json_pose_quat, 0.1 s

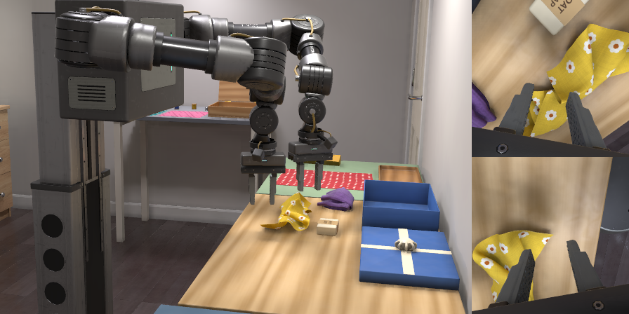R 380 83 82, 1 0 -100, -95 -32 -1, 39. L 479 208 96, 0 0 -100, -83 -56 0, 39. Base. Camera 757 -1477 523, -27 94 -20, 96 28 1
{"right": {"position": [0.380, 0.083, 0.082], "rotation": [0.001, -0.814, 0.581, -0.003], "gripper": 0.039}, "left": {"position": [0.479, 0.208, 0.096], "rotation": [0.000, 0.882, -0.470, 0.001], "gripper": 0.039}, "base": [0.000, 0.000, 0.000]}

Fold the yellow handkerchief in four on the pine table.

{"right": {"position": [0.381, 0.084, 0.076], "rotation": [0.003, -0.814, 0.581, -0.004]}, "left": {"position": [0.479, 0.209, 0.087], "rotation": [0.004, 0.882, -0.471, 0.000]}}
